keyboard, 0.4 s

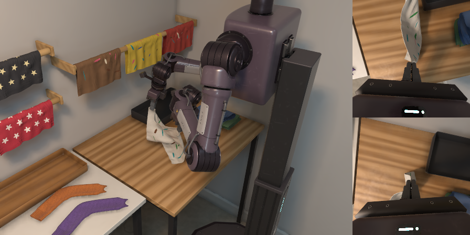R -92 828 1365, -22 97 13, 38 -4 92, 2. L 40 829 1189, -17 95 26, 83 0 56, 2. Base. Camera 1822, 1 54 84, 100 -3 0

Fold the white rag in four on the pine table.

R> a5 r34 w7 e13 j3 x2 L> d11 r33 w4 i2 q4 j2 x2
